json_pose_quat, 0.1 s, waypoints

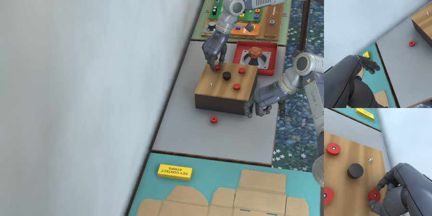R 589 -167 98, 0 -1 -100, 60 80 0, 10, tips 15 29 124, 15 64 125, 6 44 66, -10 41 58, -21 40 53. L 401 184 191, 0 0 -100, -100 0 0, 84, tips 15 3 125, 24 -96 125, 7 -96 125, -10 -40 66, -21 -39 59. Base. Camera 424 1342 1288, 19 -71 -67, -98 -17 -10
{"right": {"position": [0.589, -0.167, 0.098], "rotation": [0.003, 0.317, 0.949, -0.004], "gripper": 0.010, "thumb": [0.015, 0.029, 0.124], "index": [0.015, 0.064, 0.125], "middle": [0.006, 0.044, 0.066], "ring": [-0.010, 0.041, 0.058], "little": [-0.021, 0.040, 0.053]}, "left": {"position": [0.401, 0.184, 0.191], "rotation": [0.001, 0.706, -0.708, -0.001], "gripper": 0.084, "thumb": [0.015, 0.003, 0.125], "index": [0.024, -0.096, 0.125], "middle": [0.007, -0.096, 0.125], "ring": [-0.010, -0.040, 0.066], "little": [-0.021, -0.039, 0.059]}, "base": [0.000, 0.000, 0.000]}

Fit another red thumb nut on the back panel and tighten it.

{"right": {"position": [0.588, -0.167, 0.098], "rotation": [0.001, 0.409, 0.912, 0.001], "gripper": 0.000, "thumb": [0.017, 0.047, 0.119], "index": [0.018, 0.047, 0.120], "middle": [0.006, 0.044, 0.064], "ring": [-0.010, 0.042, 0.057], "little": [-0.021, 0.041, 0.052]}, "left": {"rotation": [-0.002, 0.703, -0.711, 0.000], "gripper": 0.083, "thumb": [0.015, 0.003, 0.124], "ring": [-0.010, -0.040, 0.067], "little": [-0.021, -0.039, 0.060]}}
